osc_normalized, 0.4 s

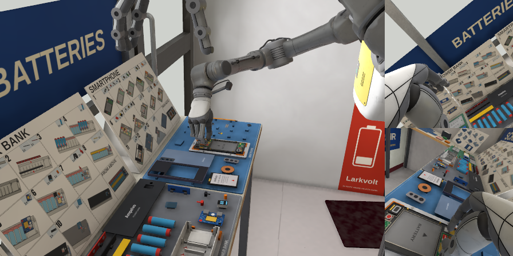R 558 -51 889, -17 5 -98, 10 99 3, 6, tips 17 35 123, 18 67 124, 7 47 80, -10 43 71. L 483 506 1346, 0 0 -100, -100 0 0, 104, tips 9 10 133, 25 -112 135, 6 -113 135, -11 -113 131. Base. Camera 299 1016 1464, 25 -87 -43, -96 -27 -1

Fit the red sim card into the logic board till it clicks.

[0.075, -0.006, 0.044, 0.000, 0.000, 0.000, 0.89, 0.000, 0.000, 0.000, 0.000, 0.000, 0.000, 0.000, 0.000, 0.000, 0.000, 0.000, 0.000, 0.000, 0.000, 0.000, 0.000, 0.000, 0.000, -1.00, 0.000, 0.000, 0.000, 0.000, 0.000, 0.000, 0.000, 0.000, 0.000, 0.000, 0.000, 0.000, 0.000, 0.000, 0.000]
